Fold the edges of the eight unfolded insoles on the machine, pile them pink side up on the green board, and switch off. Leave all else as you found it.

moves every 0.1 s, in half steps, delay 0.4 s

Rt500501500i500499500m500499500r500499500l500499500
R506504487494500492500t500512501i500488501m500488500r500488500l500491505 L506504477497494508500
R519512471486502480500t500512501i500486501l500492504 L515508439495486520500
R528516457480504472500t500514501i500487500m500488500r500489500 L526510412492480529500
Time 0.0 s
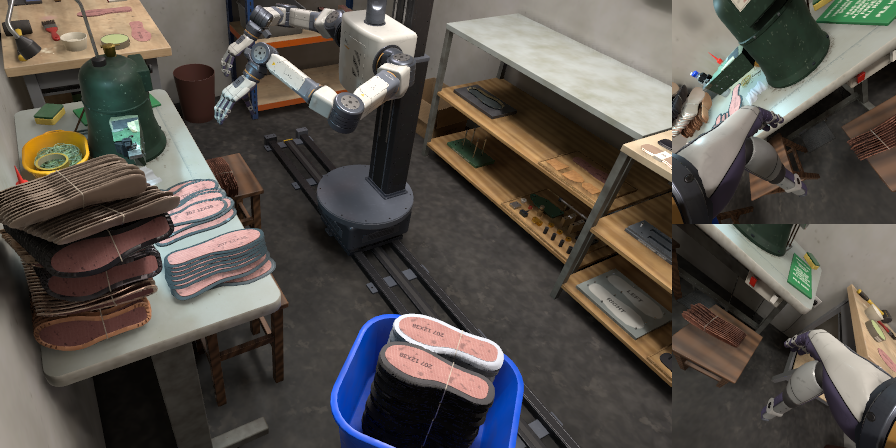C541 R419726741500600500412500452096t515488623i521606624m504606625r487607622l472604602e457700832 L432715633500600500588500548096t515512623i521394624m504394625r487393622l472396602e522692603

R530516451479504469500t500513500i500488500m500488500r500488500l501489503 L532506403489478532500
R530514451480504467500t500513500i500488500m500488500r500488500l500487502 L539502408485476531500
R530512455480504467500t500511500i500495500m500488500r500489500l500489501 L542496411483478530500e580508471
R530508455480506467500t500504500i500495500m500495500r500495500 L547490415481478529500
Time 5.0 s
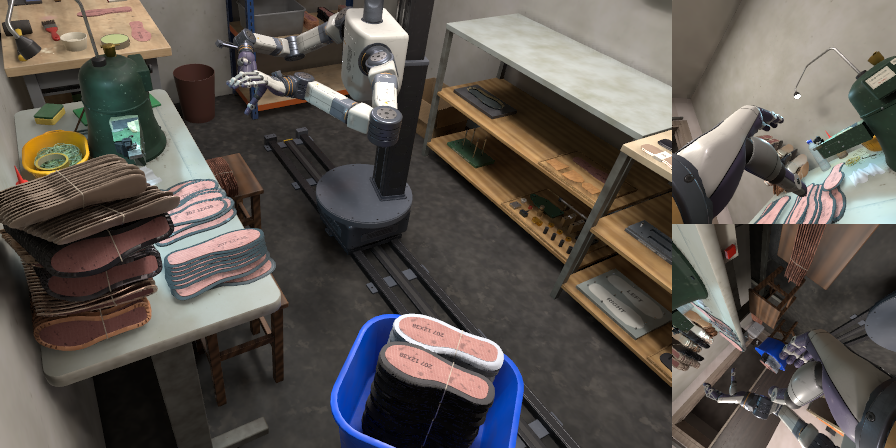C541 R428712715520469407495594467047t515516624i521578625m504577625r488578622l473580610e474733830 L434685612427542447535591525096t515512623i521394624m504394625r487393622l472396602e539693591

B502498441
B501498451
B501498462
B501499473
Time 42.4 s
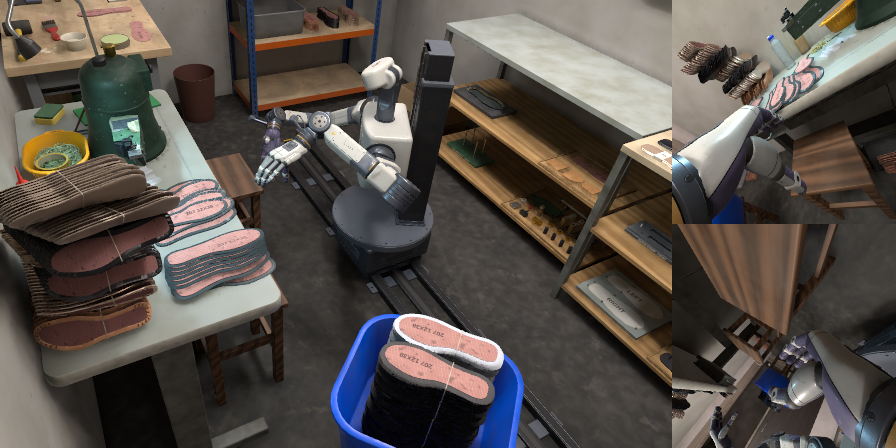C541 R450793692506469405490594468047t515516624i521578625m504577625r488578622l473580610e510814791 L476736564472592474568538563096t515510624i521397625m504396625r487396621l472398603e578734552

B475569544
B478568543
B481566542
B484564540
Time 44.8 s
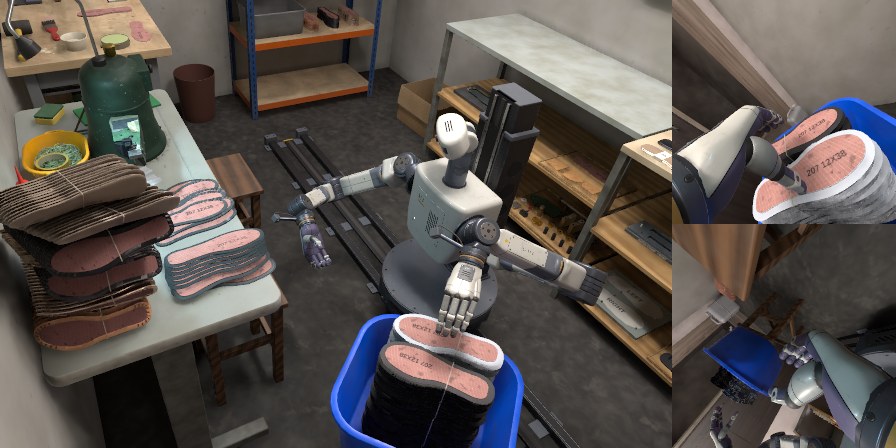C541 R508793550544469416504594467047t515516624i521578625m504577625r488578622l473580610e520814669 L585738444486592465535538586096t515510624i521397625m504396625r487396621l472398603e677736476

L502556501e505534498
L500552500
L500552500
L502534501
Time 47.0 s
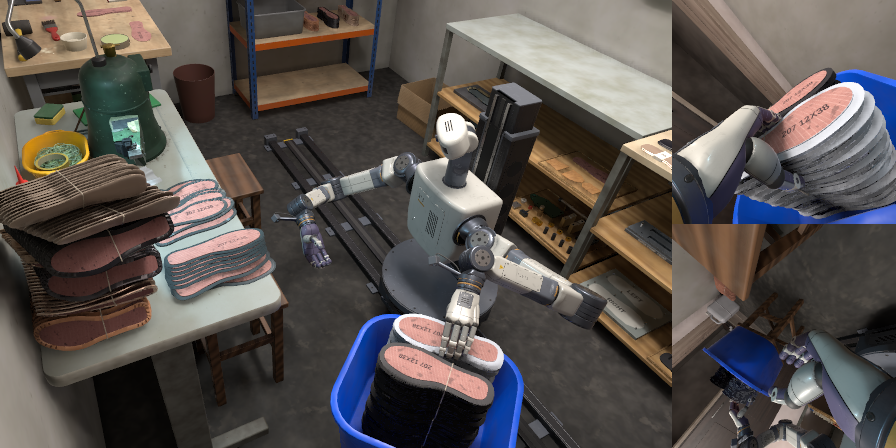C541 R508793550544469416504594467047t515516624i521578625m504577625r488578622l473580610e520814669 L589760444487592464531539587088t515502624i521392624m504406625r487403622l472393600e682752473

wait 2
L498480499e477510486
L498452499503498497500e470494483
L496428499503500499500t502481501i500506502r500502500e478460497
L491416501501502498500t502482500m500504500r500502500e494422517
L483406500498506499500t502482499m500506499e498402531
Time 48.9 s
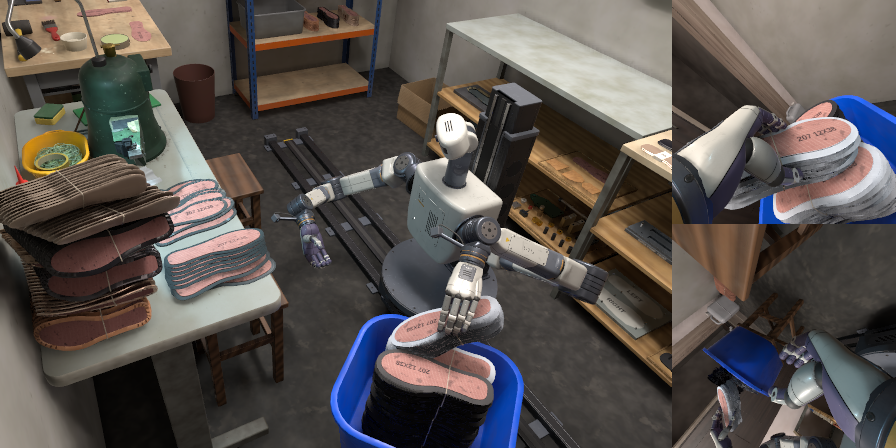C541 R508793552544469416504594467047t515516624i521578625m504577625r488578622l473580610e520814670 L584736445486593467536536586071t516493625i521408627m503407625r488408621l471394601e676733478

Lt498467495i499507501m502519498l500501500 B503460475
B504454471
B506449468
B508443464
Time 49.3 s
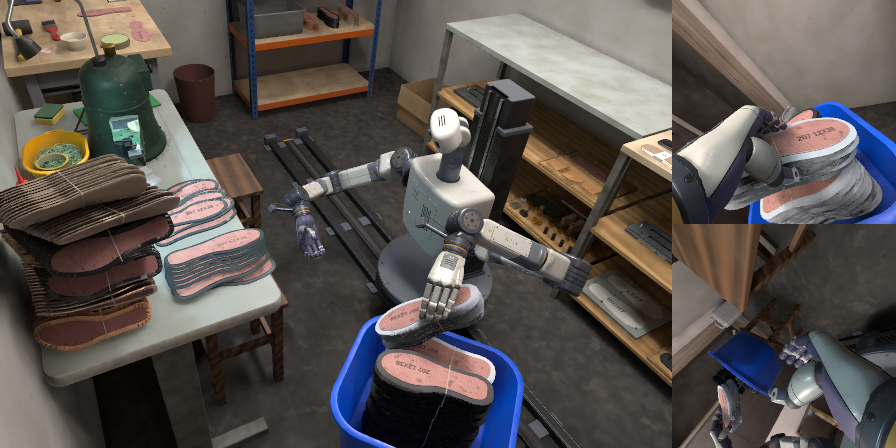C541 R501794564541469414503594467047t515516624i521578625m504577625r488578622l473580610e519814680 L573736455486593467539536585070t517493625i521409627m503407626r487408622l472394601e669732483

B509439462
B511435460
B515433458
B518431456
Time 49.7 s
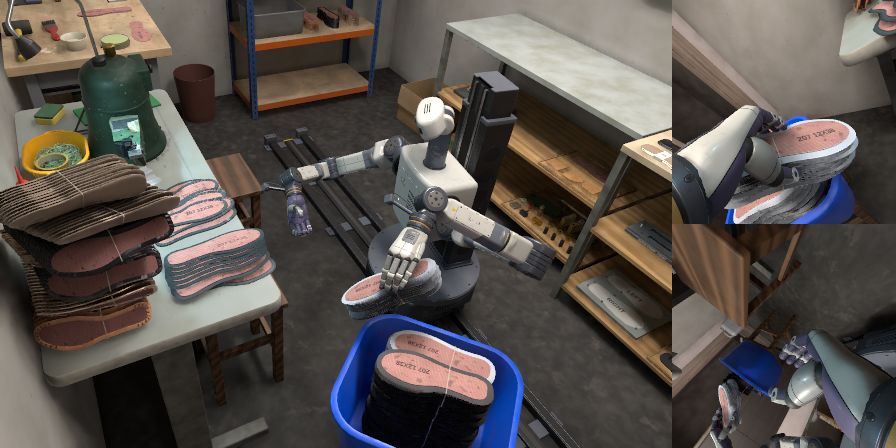C541 R486794598532469410499594467047t515516624i521578625m504577625r488578622l473580610e515814714 L546736482482593468547536580070t516493625i521410628m503407626r487408622l472395601e643732501

Lt498466494m502520497l500499500 B519430455
B521430455
B525430455
L499498502 B528432455
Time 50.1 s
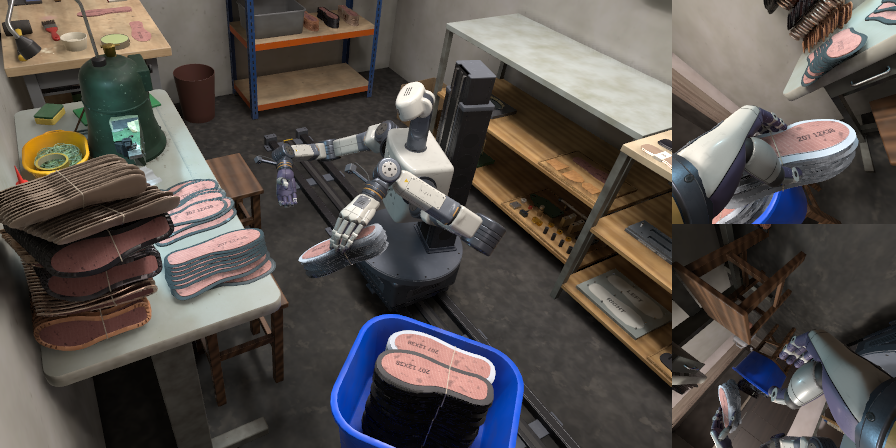C541 R471793634522469407496594467047t515516624i521578625m504577625r488578622l473580610e513814741 L519736512479593470556536575070t516493625i521410628m503407626r487408622l472395601e621732518

B528435457
B529438458
B530441459
B530445461
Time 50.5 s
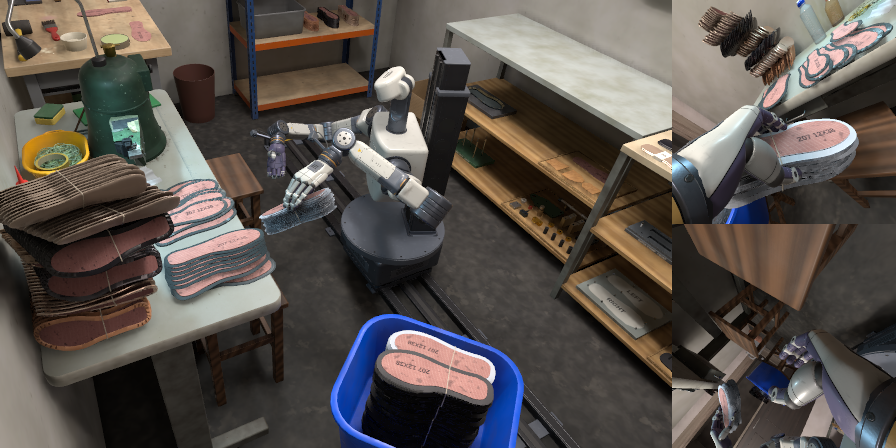C541 R453794684508469405491594468047t515516624i521578625m504577625r488578622l473580610e511814789 L482736557475593474566536565070t515493625i521410628m503407626r487408622l471394601e580732551

B530450464
B528456467
B525461470
B523467474
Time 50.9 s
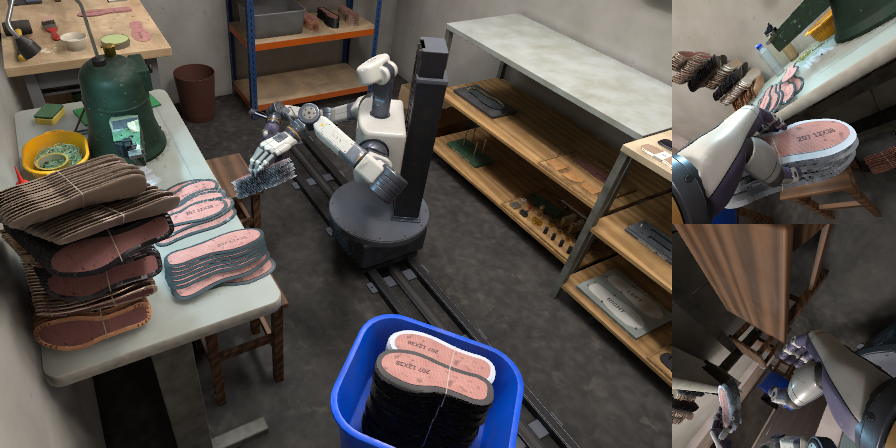C541 R441794725496469405487594470047t515516624i521578625m504577625r488578622l473580610e511814822 L454736595472593477574536557070t515493625i521410628m503407626r487408622l471394601e550732577

Lr501505500l500501501 B521473478
B517478482
B513483486
Lt498466494l500503502 B509489491
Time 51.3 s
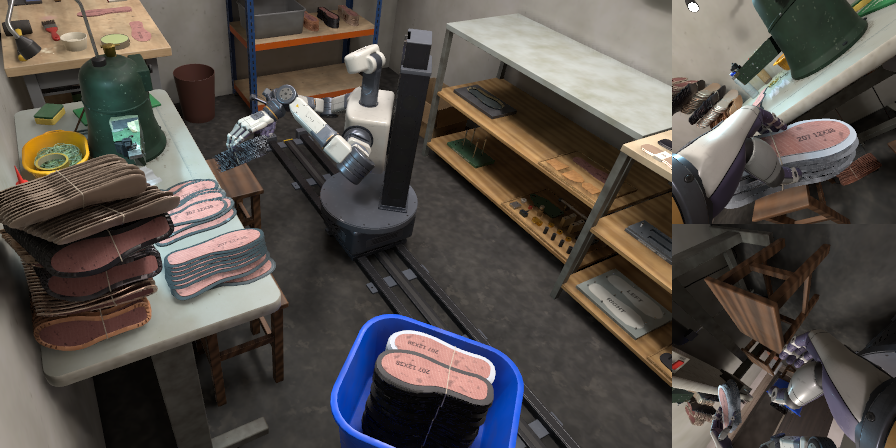C541 R433793755488469406484594471047t515516624i521578625m504577625r488578622l473580610e512814845 L435736624470593480579536550070t515493625i521410628m503407626r487408622l471394601e529732597

B504495496
hold
hold
hold
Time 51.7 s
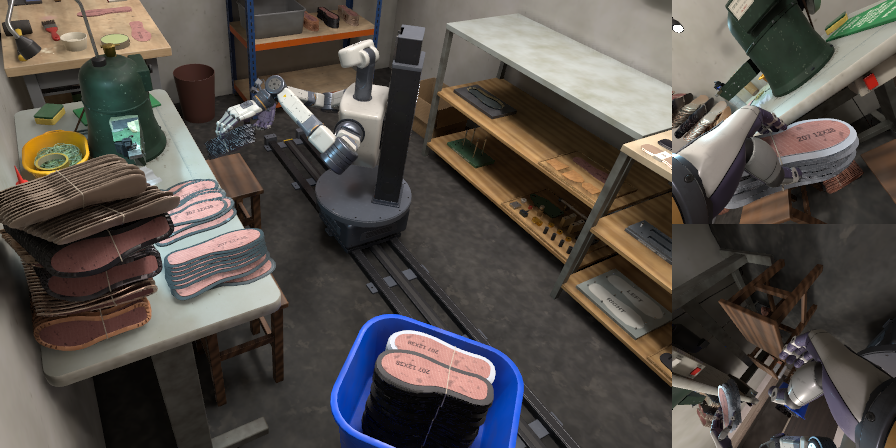C541 R430794769484469406483594471047t515516624i521578625m504577625r488578622l473580610e512814855 L425736638469593481581536547070t515493625i521410628m503407626r487408622l471394601e519732607

hold
L503502499
L508530490499500504500
L514562479498500506500
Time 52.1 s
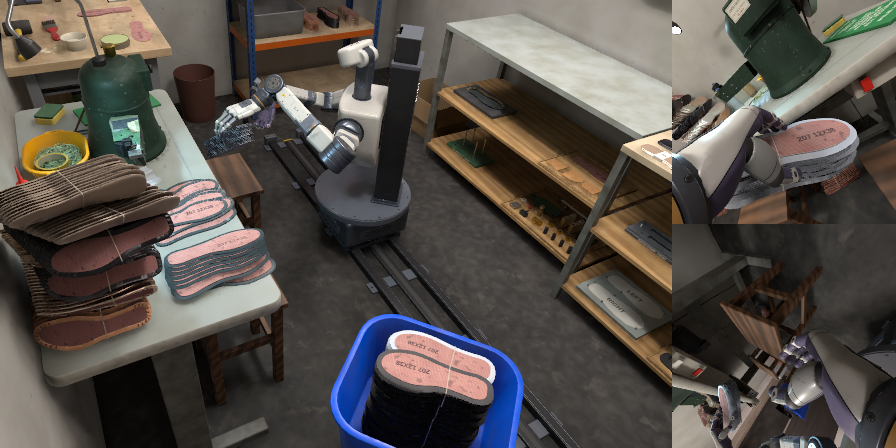C541 R430794769483469406483594472047t515516624i521578625m504577625r488578622l473580610e512814855 L425736638469593481581536547070t515493625i521410628m503407626r487408622l471395602e518733608

L513574475498500506500e474630465
L510558484496500505500e478604479
L506540494496502505500e508550490
L507532492e546496495
L509534486497500501500e566470498
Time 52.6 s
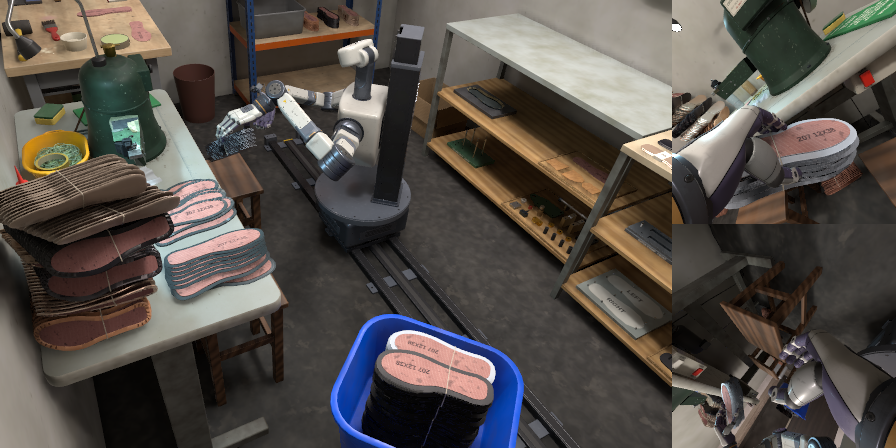C541 R430794769483469406483594472047t515516624i521578625m504577625r488578622l473580610e512814855 L427745635467592481580539546070t515493625i521410628m503407626r487408622l471395602e516749602

L510538489497498501500
L512550485498500506500
L515578476497500508500
L519600469495500509500
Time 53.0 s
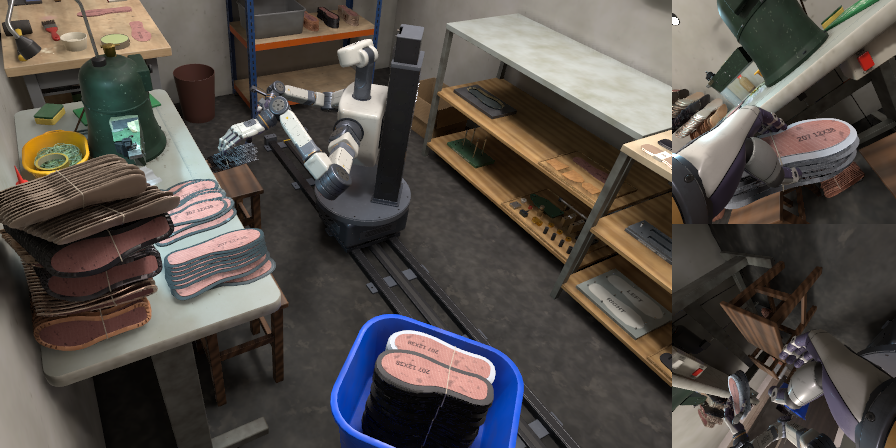C541 R430793769483469406483594472047t515516624i521578625m504577625r488578622l473580610e512814855 L428753634464591479579542545070t515493625i521410628m503407626r487408622l471395602e518755601

L521610469495502509500
L519610469497502509500e558482516
L515608469497502508500
L504608470
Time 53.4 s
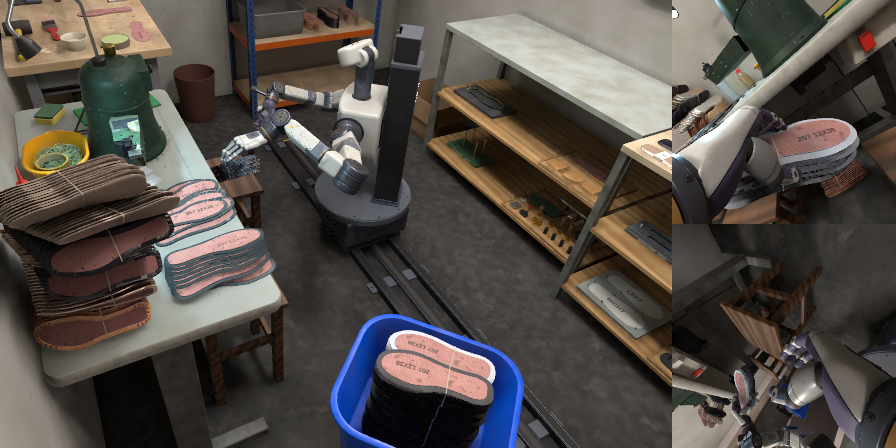C541 R430794769483469406483594472047t515516624i521578625m504577625r488578622l473580610e512814855 L430764630461589478578545544070t515493625i521410628m503407626r487408622l471395602e533749602

L490604469
L473600467
L460598469501500498500
L453596471502500494500t497466494i499506500m503520498l500501500
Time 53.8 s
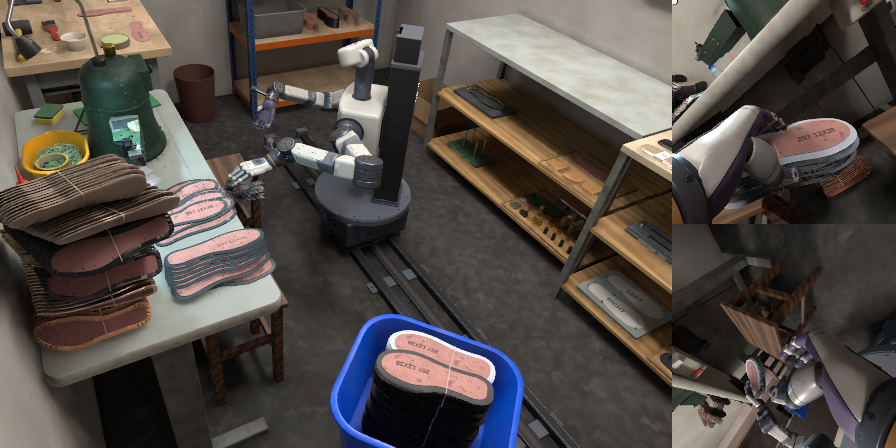C541 R430793769483469406483594472047t515516624i521578625m504577625r488578622l473580610e512814855 L433786623456586475575550542070t515493625i521410628m503407626r487408622l471395602e545745605

L449594471503500492500
L449596470503500492500
L447596469504500495500m502518497l500502501
L447596469504498495500
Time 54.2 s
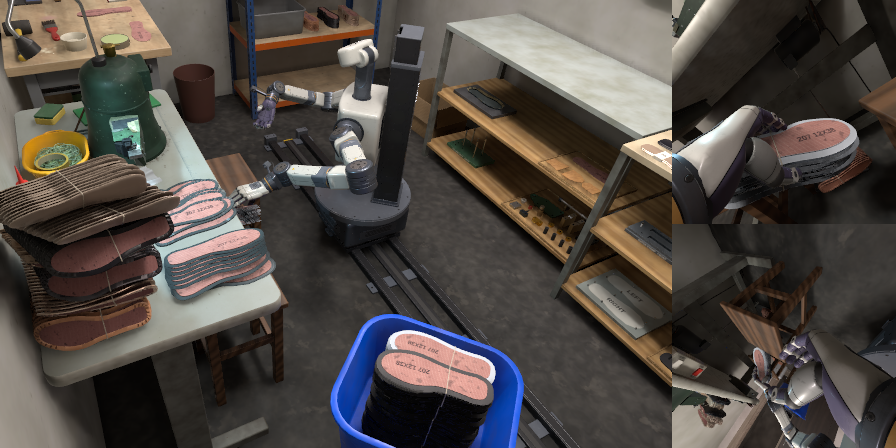C541 R430793769483469406483594472047t515516624i521578625m504577625r488578622l473580610e512814855 L427810616457587476576550542070t515493625i521410628m503407626r487408622l471395602e535752601

L447596469502498494500
L445594468502500494500
L445594468502500494500
L442588467504500495500
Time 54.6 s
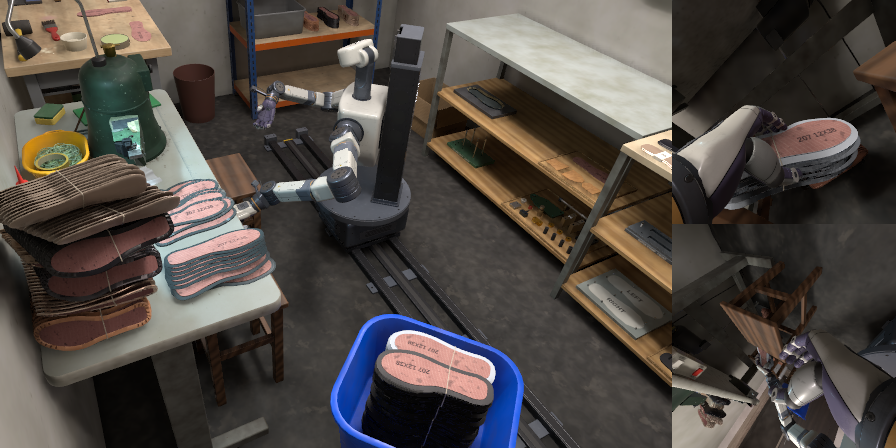C541 R430793769483469406483594472047t515516624i521578625m504577625r488578622l473580610e512814855 L417830610461590479578544543070t515494625i521411627m504408626r488409622l472396603e520760600

L436582465501498496500
L431572461501498498500
L423564458
L430558459500500500500
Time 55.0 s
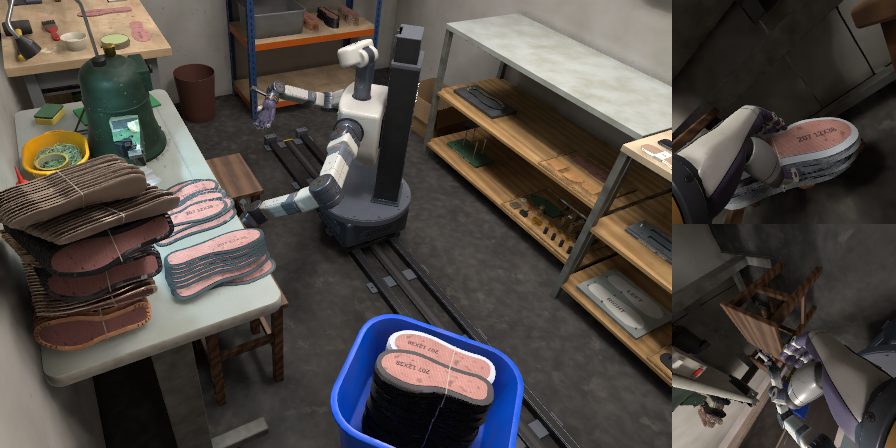C541 R430793769483469406483594472047t515516624i521578625m504577625r488578622l473580610e512814855 L406850604465592481580540544070t515494625i521411627m504408626r488409622l472397603e506770602

L440556464r501504500l500503502
L456558474
L472558482e458546536
L487548489
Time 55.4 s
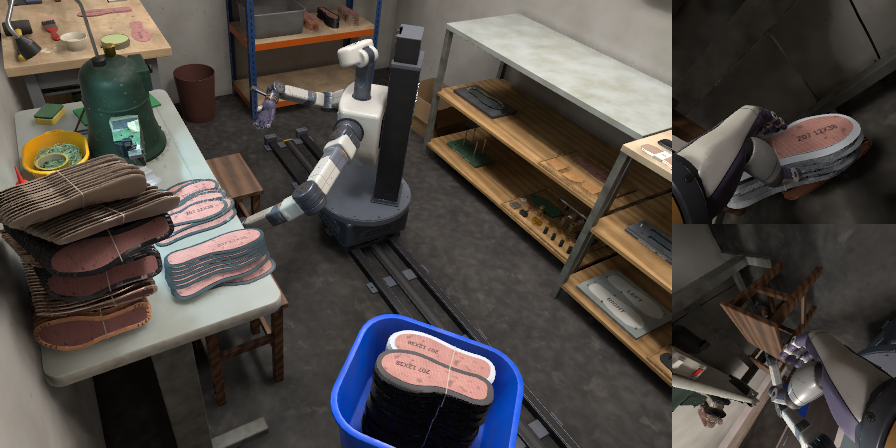C541 R430793769483469406483594472047t515516624i521578625m504577625r488578622l473580610e512814855 L394864598467593482581537545070t515493625i522410627m504407626r487408622l472400604e495779607

L494528498t503466493i499512500m500516498r500504500
Lt505484495i500514497m498511499r500503500
Lt504494498i500511497l500499500
L502504501t501502502i501506498m500509500
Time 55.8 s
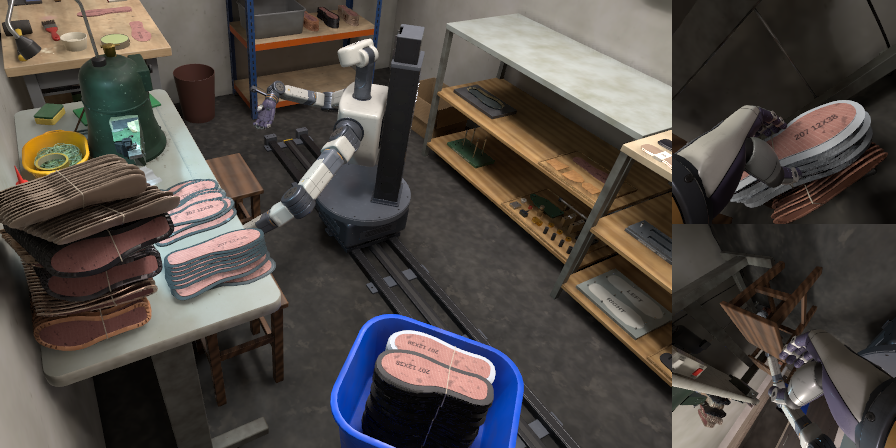C541 R430793769483469406483594472047t515516624i521578625m504577625r488578622l473580610e512814855 L384875592467593483581537545067t514491625i521410627m505408626r488407622l472403606e486789614

Lt499510505i501498500m500504501r500502500
Lt499515505i500493501m500501501r500501500l500501501
L500502500500500500500t499515504i500492501m500501500
hold
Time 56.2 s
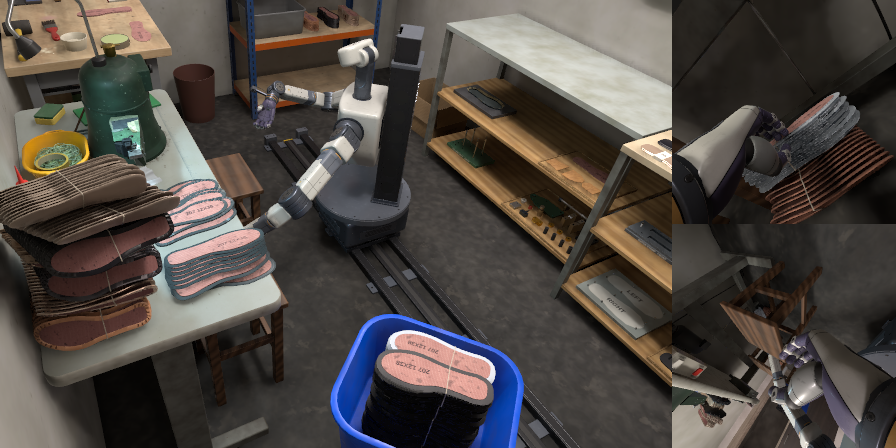C541 R430793769483469406483594471047t515516624i521578625m504577625r488578622l473580610e512814855 L383878592466592482581538545013t517454617i520426625m504427624r488413622l472402606e484792616

Lt500505501l500498499
Lt500501500i500499499
Ll500498499
Ll499497499
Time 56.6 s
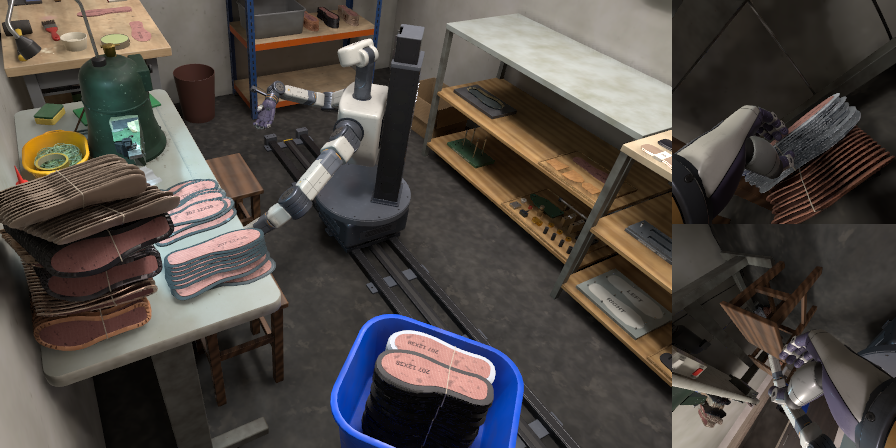C541 R430793769483469406483594471047t515516624i521578625m504577625r488578622l473580610e512814855 L383878592466592481581539544032t516469623i521420626m504423626r488415622l473404606e484792616

hold
hold
Ll500501500
hold
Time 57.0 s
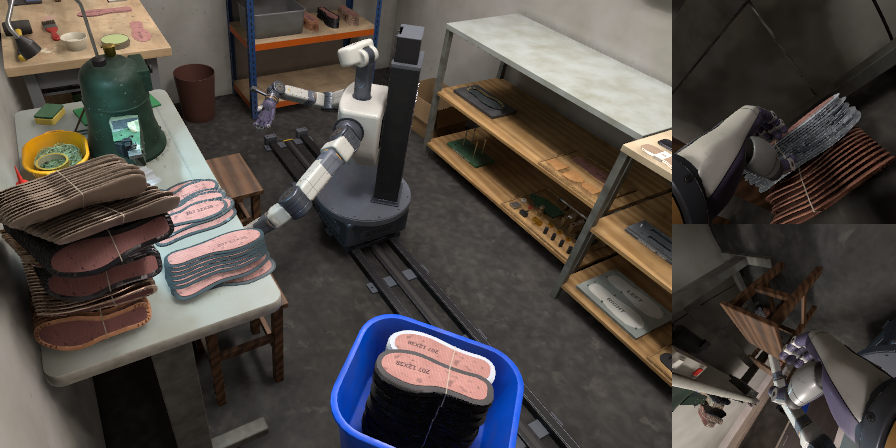C541 R430793769484469406483594471047t515516624i521578625m504577625r488578622l473580610e512814855 L383878592466592481581539544039t516473623i521417625m504421626r488415622l473402605e484792616

Ll500501501
Ll500502501
hold
Ll500499500
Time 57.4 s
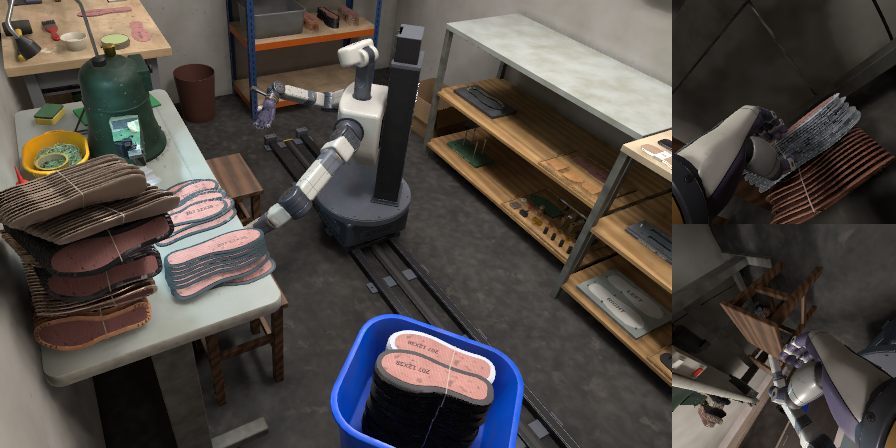C541 R430793769484469406483594471047t515516624i521578625m504577625r488578622l473580610e512814855 L383878592466592481581539544039t516473623i521417625m504421626r488415622l472402606e484792616

Ll499500500
Ll500501500
hold
Ll500502501
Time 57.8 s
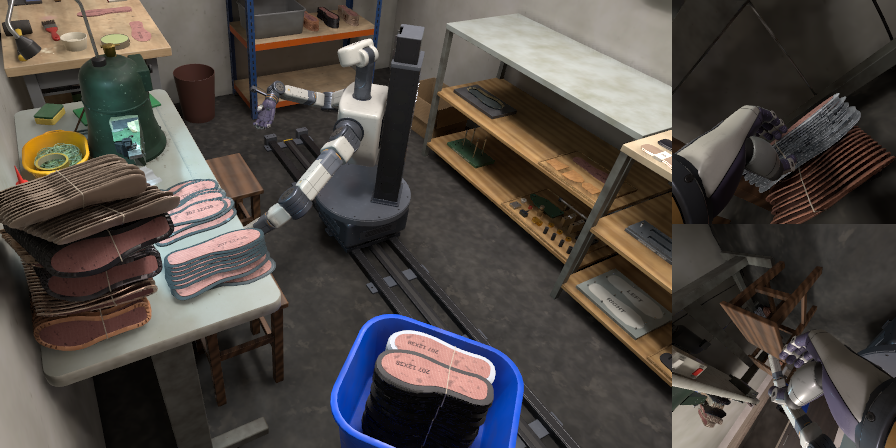C541 R430793769484469406483594471047t515516624i521578625m504577625r488578622l473580610e512814855 L383878592466592481581539544039t516473623i521417625m504421626r488415622l473404607e484792616

Ll499502501
hold
hold
hold
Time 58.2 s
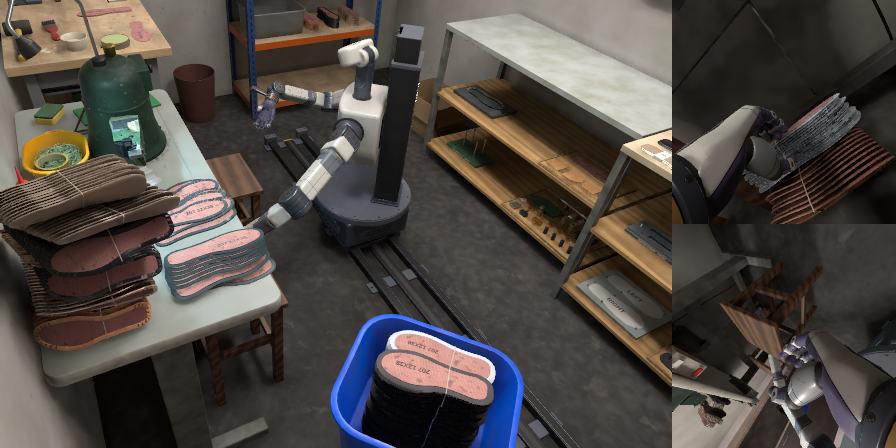C541 R430793769483469406483594471047t515516624i521578625m504577625r488578622l473580610e512814855 L383878592466592481581539544039t516473623i521417625m504421626r488415622l473408608e484792616

hold
hold
hold
hold
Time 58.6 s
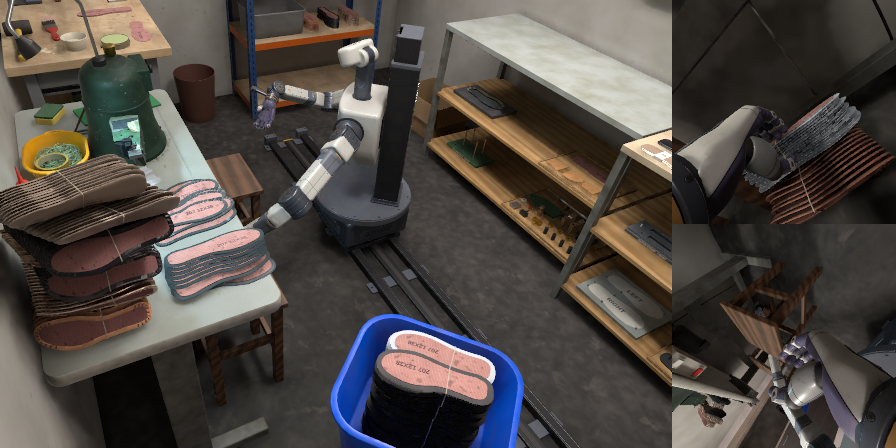C541 R430793769483469406483594471047t515516624i521578625m504577625r488578622l473580610e512814855 L383878592466592481581539544039t516473623i521417625m504421626r488415622l472410609e484792616

hold
hold
hold
hold
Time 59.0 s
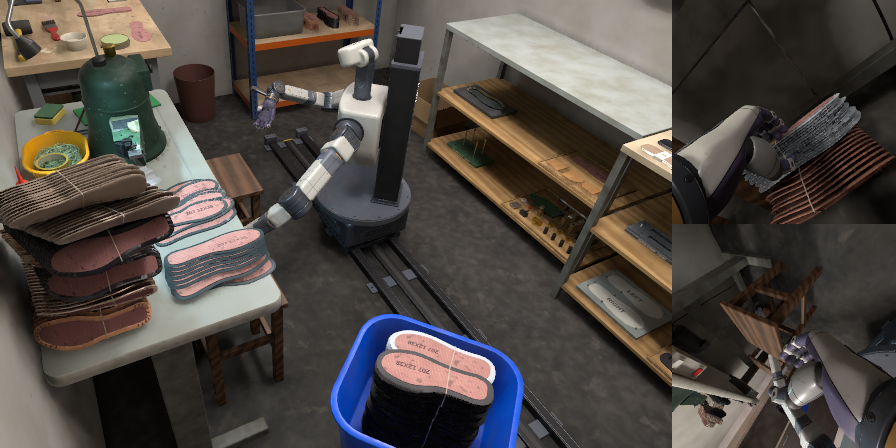C541 R430793769483469406483594471047t515516624i521578625m504577625r488578622l473580610e512814855 L383878592466592481581539544039t516473623i521417625m504421626r488415622l472410609e484792616

hold
hold
hold
Lt498512501i500492500r499490500l500492497
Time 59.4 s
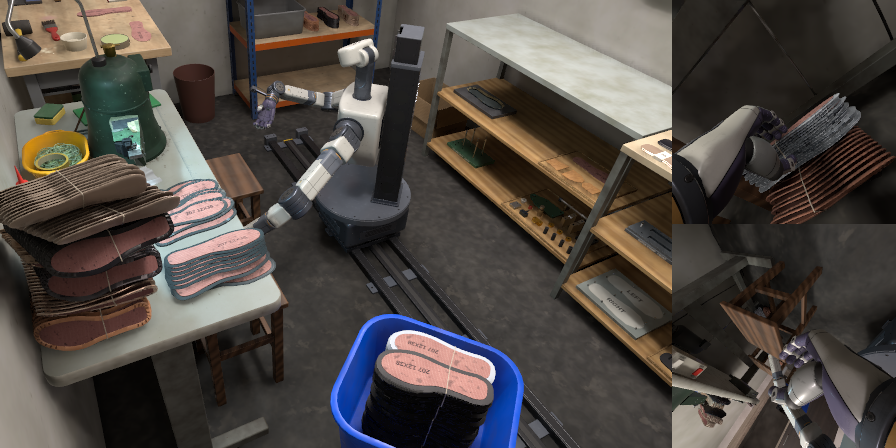C541 R430793769483469406483594471047t515516624i521578625m504577625r488578622l473580610e512814855 L383878592466592481581539544039t516473623i521417625m504421626r488415622l472410609e484792616

Lt496526501i500493500r500486499l501493497
Li501486499r499486499l500494498
Lt497517500i501486498r499486497l499495498
Lt498512499i501486497r499487497l498494497
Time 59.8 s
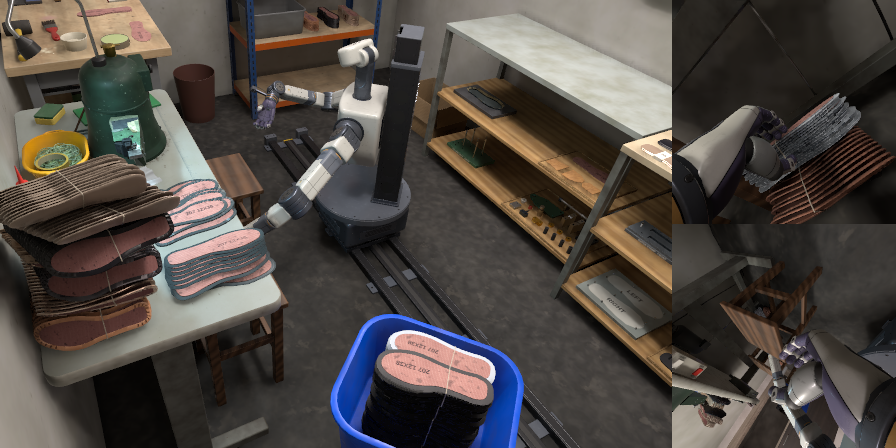C541 R430793769483469406483594471047t515516624i521578625m504577625r488578622l473580610e512814855 L383878592466592481581539544039t516473623i521417625m504421626r488415622l472410609e484792616

Li501488497r499489497l498493496
Lr500492498
Lt500501500i500494499r500494499
Li500495499r500495499l499496498
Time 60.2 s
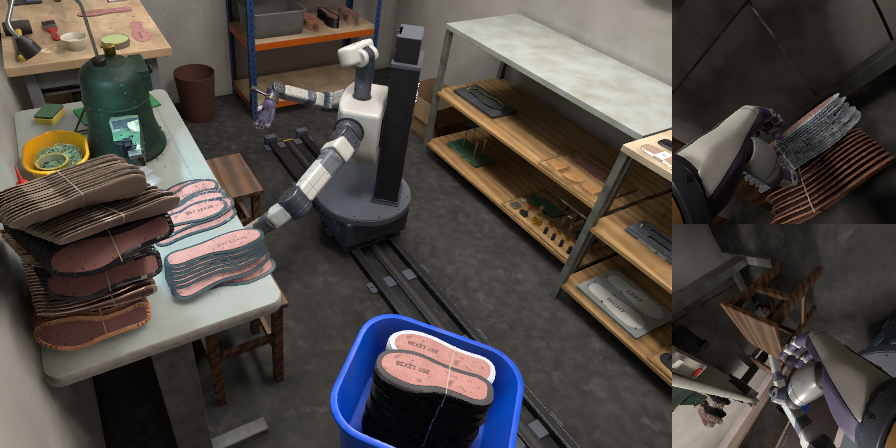C541 R430793769483469406483594471047t515516624i521578625m504577625r488578622l473580610e512814855 L383878592466592481581539544071t512498625i522402624m504421626r487397621l472402606e484792616

Li500495498r500495499
Li500493497l499496497
Li500494497r500498499l499495497
hold
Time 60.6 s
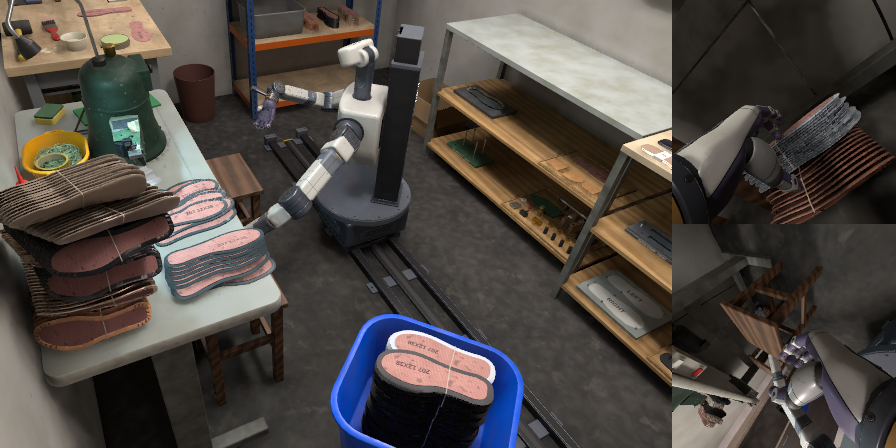C541 R430793769483469406483594471047t515516624i521578625m504577625r488578622l473580610e512814855 L383878592466592481581539544086t510506624i522389621m504421626r486384618l471398604e484792616

hold
Ll499496497
Ll499497498
hold
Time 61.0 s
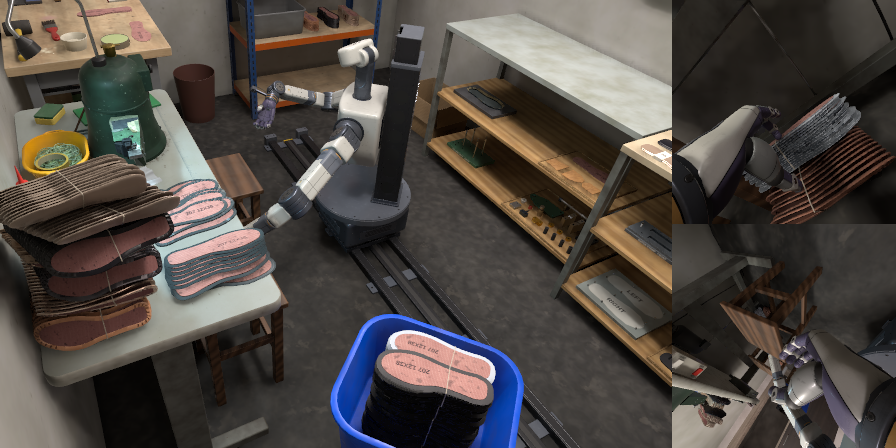C541 R430793769483469406483594471047t515516624i521578625m504577625r488578622l473580610e512814855 L383878592466592481581539544090t510506624i522381618m504421626r486380617l471395602e484792616

hold
hold
hold
hold
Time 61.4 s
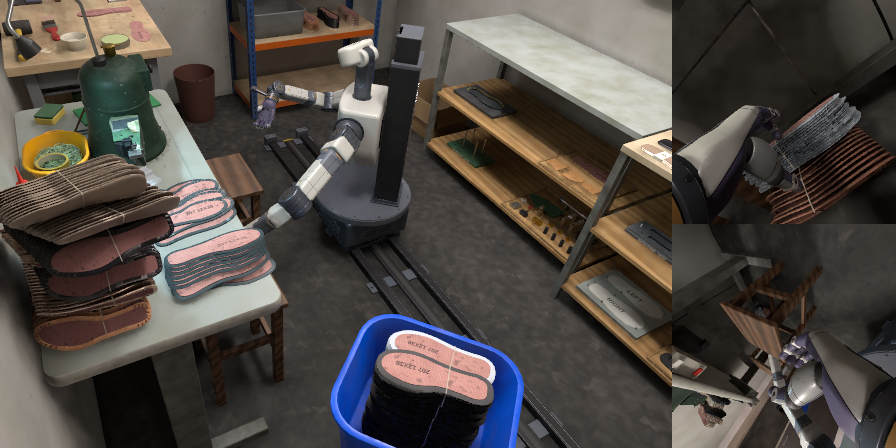C541 R430793769483469406483594471047t515516624i521578625m504577625r488578622l473580610e512814855 L383878592466592481581539544089t510506624i522382619m504421626r486379616l469389598e484792616

hold
hold
hold
hold
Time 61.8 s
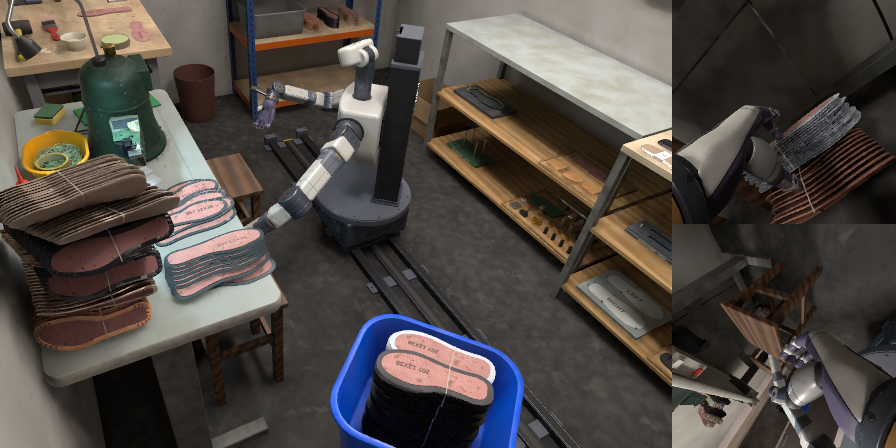C541 R430793769483469406483594471047t515516624i521578625m504577625r488578622l473580610e512814855 L383878592466592481581539544089t510506624i522382619m504421626r486379616l469389597e484792616

hold
hold
hold
hold
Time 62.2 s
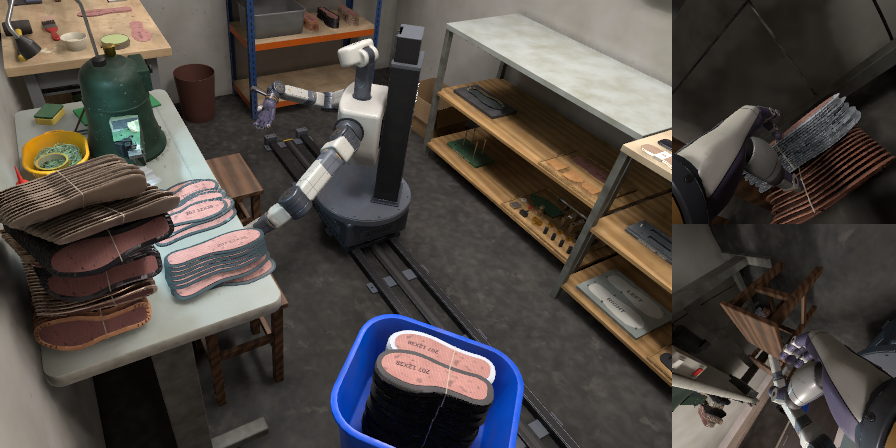C541 R430793769483469406483594471047t515516624i521578625m504577625r488578622l473580610e512814855 L383878592466592481581539544089t510506624i522382619m504421626r486379616l469389597e484792616

hold
hold
hold
hold
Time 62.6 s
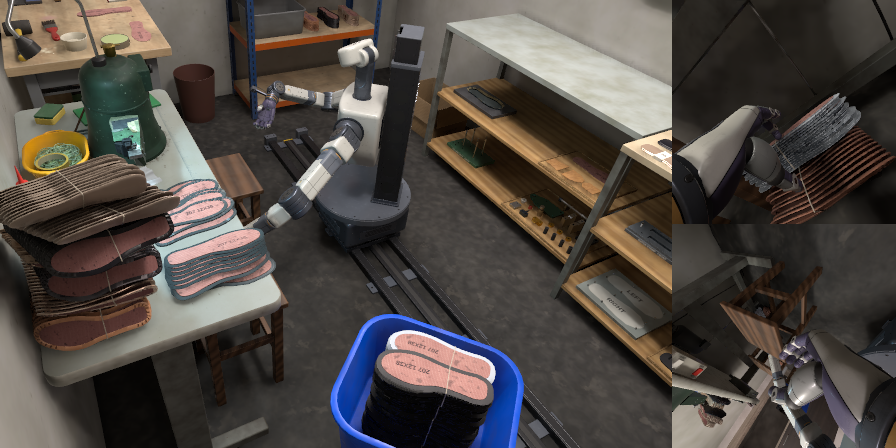C541 R430793769483469406483594471047t515516624i521578625m504577625r488578622l473580610e512814855 L383878592466592481581539544089t510506624i522382619m504421626r486379616l469389597e484792616

hold
hold
hold
hold
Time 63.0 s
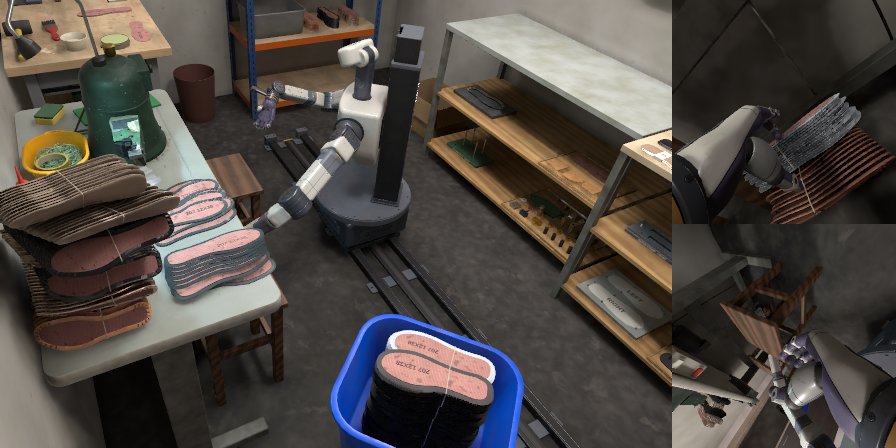C541 R430793769483469406483594471047t515516624i521578625m504577625r488578622l473580610e512814855 L383878592466592481581539544089t510506624i522382619m504421626r486379616l469389597e484792616

hold
hold
hold
hold
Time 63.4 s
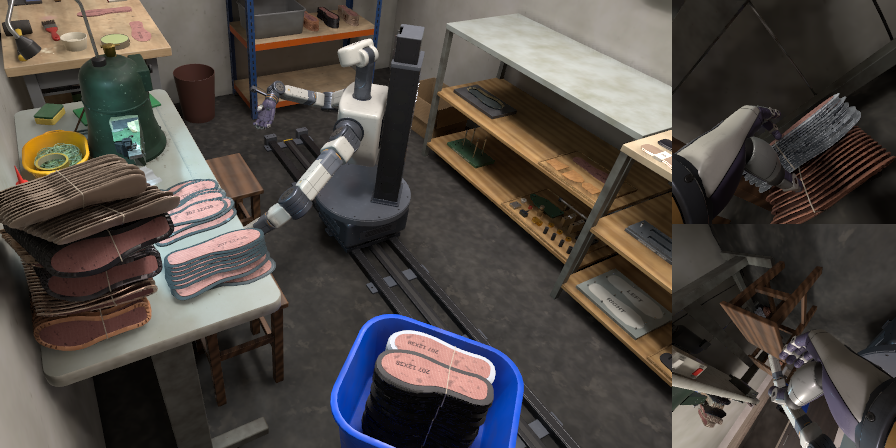C541 R430793769483469406483594471047t515516624i521578625m504577625r488578622l473580610e512814855 L383878592466592481581539544089t510506624i522382619m504421626r486379616l469389597e484792616

L505504504
L507504505
L509504505
L508504507
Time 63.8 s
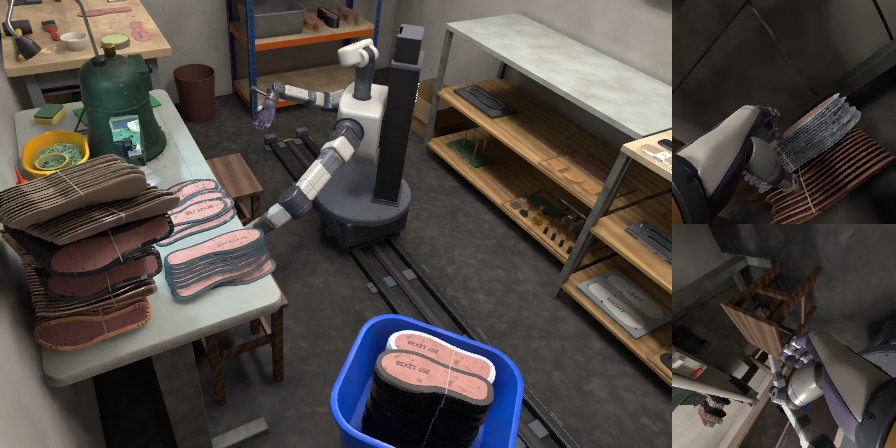C541 R430793769483469406483594471047t515516624i521578625m504577625r488578622l473580610e512814855 L383878592466592481581539544089t510506624i522382619m504421626r486379616l469389597e484792616

L508506507
L508506507
L508506507
L508506507
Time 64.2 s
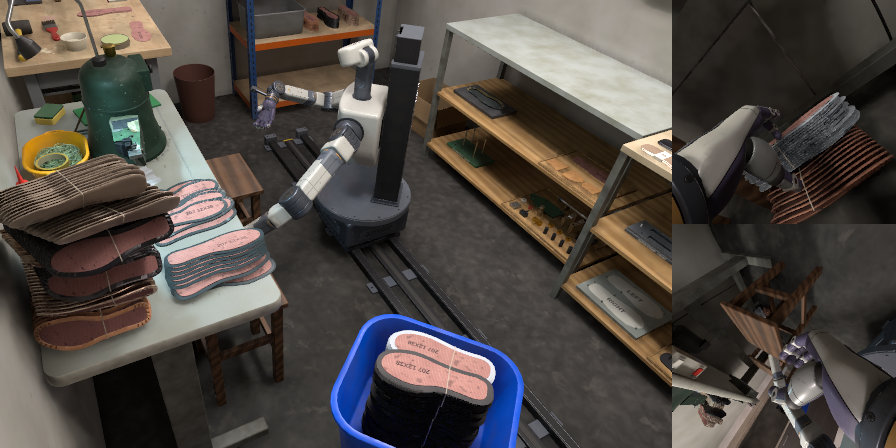C541 R430793769483469406483594471047t515516624i521578625m504577625r488578622l473580610e512814855 L384878592466592481581539544089t510506624i522382619m504421626r486379616l469389597e484791615

L508506507
L508506507
L508506507
L506506506
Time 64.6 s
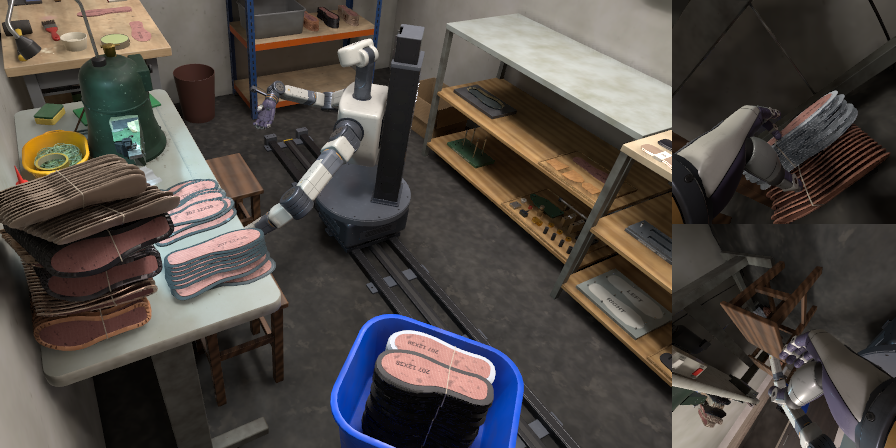C541 R430793769484469406483594471047t515516624i521578625m504577625r488578622l473580610e512814855 L385878593466592481581539544089t510506624i522382619m504422626r486379616l469389597e485791614

L504506506
hold
hold
hold
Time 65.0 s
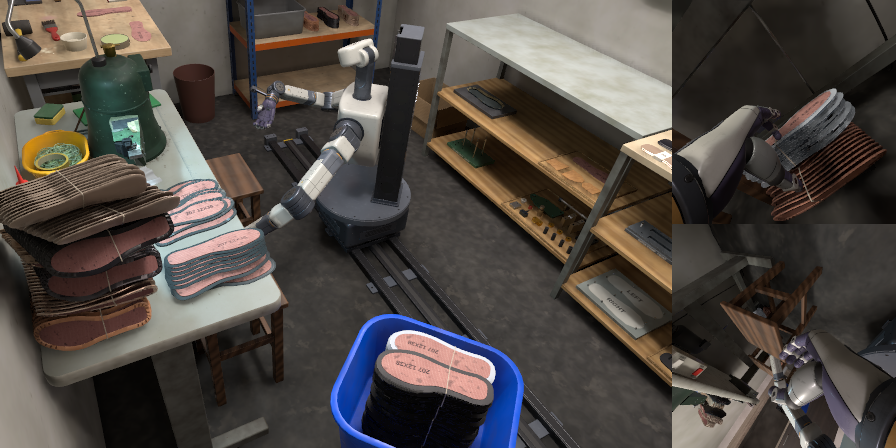C541 R430793769484469406483594471047t515516624i521578625m504577625r488578622l473580610e512814855 L387878594466592481581539544089t510506624i522382619m504422625r486379616l469389597e486790614

hold
hold
hold
hold
